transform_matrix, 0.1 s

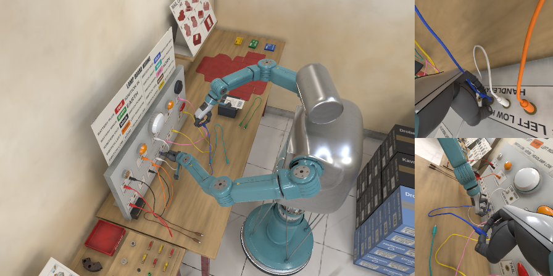R 549 -95 194, 0 0 -100, 63 77 0, 0, tips 18 36 106, 19 56 107, 7 45 63. L 712 70 100, 100 -7 -4, 7 70 71, 1, tips 17 -34 106, 20 -56 109, 6 -46 62. Base. Camera 200 877 1329, 20 -61 -77, -95 -32 0
right matrix: -0.773 0.635 -0.003 0.549 0.635 0.773 0.002 -0.095 0.003 0.000 -1.000 0.194; gripper: 0.000; thumb: 0.018 0.036 0.106; index: 0.019 0.056 0.107; middle: 0.007 0.045 0.063
left matrix: 0.022 0.073 0.997 0.712 0.706 0.705 -0.067 0.070 -0.707 0.706 -0.036 0.100; gripper: 0.001; thumb: 0.017 -0.034 0.106; index: 0.020 -0.056 0.109; middle: 0.006 -0.046 0.062
base: 0.000 0.000 0.000

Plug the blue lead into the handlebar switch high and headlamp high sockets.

right matrix: -0.773 0.635 -0.004 0.550 0.635 0.773 0.002 -0.095 0.004 -0.001 -1.000 0.194; thumb: 0.020 0.049 0.099; index: 0.021 0.043 0.099; middle: 0.007 0.045 0.062
left matrix: 0.021 0.071 0.997 0.719 0.707 0.704 -0.065 0.072 -0.707 0.706 -0.035 0.100; gripper: 0.000; thumb: 0.020 -0.054 0.095; index: 0.023 -0.038 0.096; middle: 0.007 -0.046 0.062
